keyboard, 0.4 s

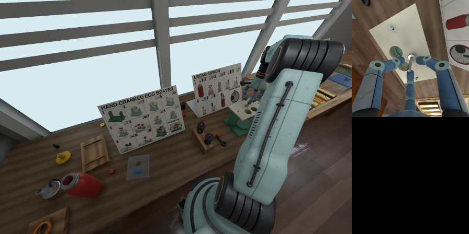R 450 481 538, 1 99 -12, 48 10 87, 30, tips 0 -23 147, 20 11 146, -20 12 146. Base. Head -25 50. Camera 666, 0 77 64, 100 0 0

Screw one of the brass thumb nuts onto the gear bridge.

> a35 r53 w7 i16 e1 l4 z2 thumb 0 -1 0 index 1 1 0 middle -1 1 0
